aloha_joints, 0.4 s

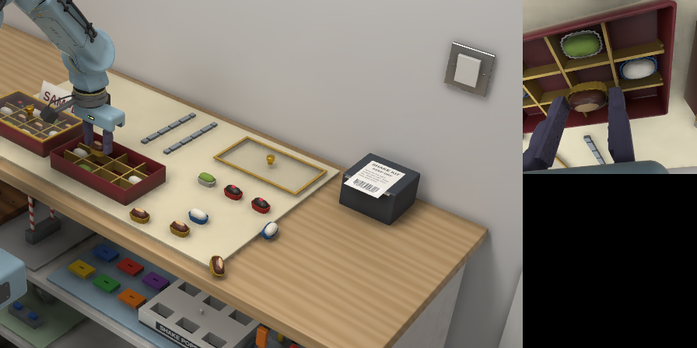R joints 38 16 36 128 -27 47 -4, 420 -47 954, -1 0 -100, 1 100 0, 41. Torso joints 478. Camera -643 -1139 1850, 71 45 -54, 58 -81 8
[0.662, 0.280, 0.625, 2.231, -0.472, 0.818, -0.062, 0.57, 0.478]

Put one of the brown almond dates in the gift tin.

[0.632, 0.325, 0.596, 2.263, -0.494, 0.729, 0.007, 0.56, 0.478]
